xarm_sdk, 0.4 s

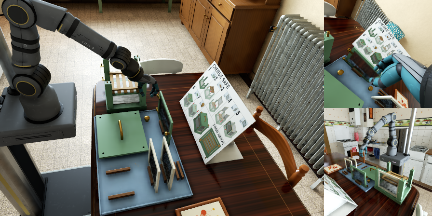R 481 -44 256, 0 1 -100, 100 1 0, 22, tips 13 22 104, 18 57 105, 3 56 105. Base. Camera 311 -773 889, 23 69 -69, 97 -24 8
arm.set_servo_cartesian([480.7, -43.8, 255.7, -179.8, -0.5, 90.7])
arm.set_gripper_position(230)
arm.move_thumb(12.7, 22.0, 103.9)
arm.move_index(18.3, 56.7, 105.3)
arm.move_middle(2.8, 56.2, 104.7)
base.move(0.0, 0.0, 0.0)

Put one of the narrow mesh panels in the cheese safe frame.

arm.set_servo_cartesian([472.3, -151.5, 249.4, -179.8, -0.2, 91.0])
arm.set_gripper_position(235)
arm.move_thumb(12.7, 21.7, 104.0)
arm.move_middle(2.9, 56.3, 104.7)
